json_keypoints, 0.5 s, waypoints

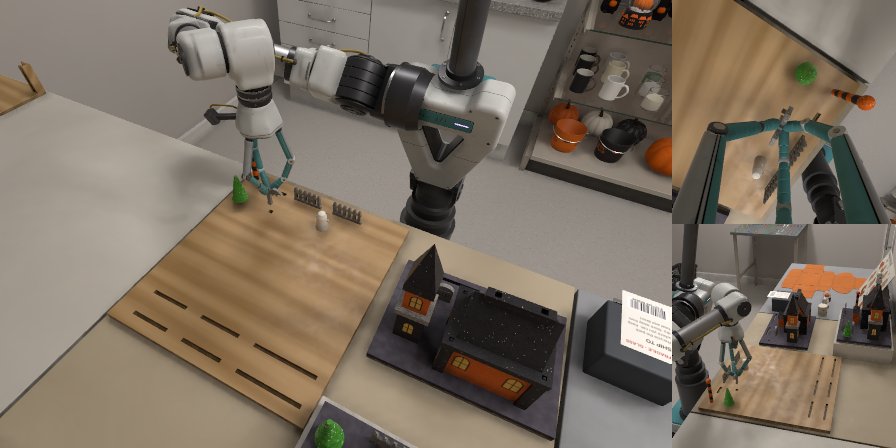R 366 -289 89, 0 0 -100, -100 0 0, 2, tips 0 -12 198, 3 2 199, -6 3 198. Base. Camera 857 118 651, -61 -30 -74, -46 89 1
{"arm": {"points": [366.5, -288.8, 208.7, 377.4, -288.8, 88.7, 355.5, -288.9, 88.7], "thumb": [0.0, -12.1, 198.4], "index": [2.8, 2.1, 198.5], "middle": [-5.7, 3.1, 198.1]}, "base": [0.0, 0.0, 0.000]}

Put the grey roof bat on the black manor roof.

{"arm": {"points": [406.4, -134.8, 316.5, 417.5, -135.1, 196.6, 396.7, -135.3, 196.5], "thumb": [0.0, -3.4, 195.6], "index": [-9.2, -4.8, 193.4], "middle": [6.0, -3.6, 193.2]}}
